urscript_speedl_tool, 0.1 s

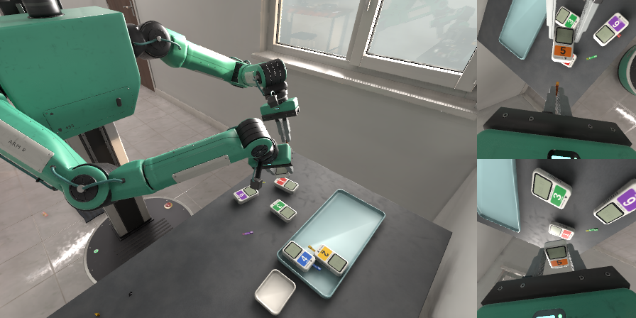R 120 487 547, 44 82 38, -89 35 28, 44. L 148 452 666, 26 92 -28, -88 35 33, 5. Camera 589, -1 63 78, 100 2 0

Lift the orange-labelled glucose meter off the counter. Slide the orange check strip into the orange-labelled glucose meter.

speedl(in_tool([-0.023, -0.009, 0.018, 0.03, -0.07, 0.14]), a=5) # right
rq_move(185) # right
speedl(in_tool([0.001, 0.000, 0.000, 0.00, 0.00, 0.00]), a=5) # left
rq_move(255) # left
